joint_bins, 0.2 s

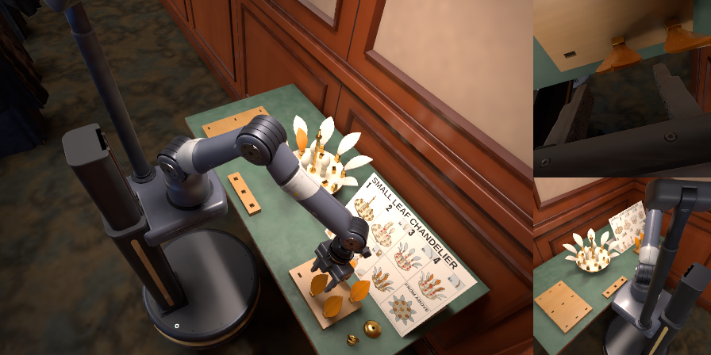R joints 58 57 64 -15 69 -51, 293 -476 115, -29 0 -96, -1 -100 0, 61. Torso joints 559. Base. Camera -55 -752 1096, 31 55 -78, 88 -48 1

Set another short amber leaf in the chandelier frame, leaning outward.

130 135 132 128 116 131 141 128 128 128 128
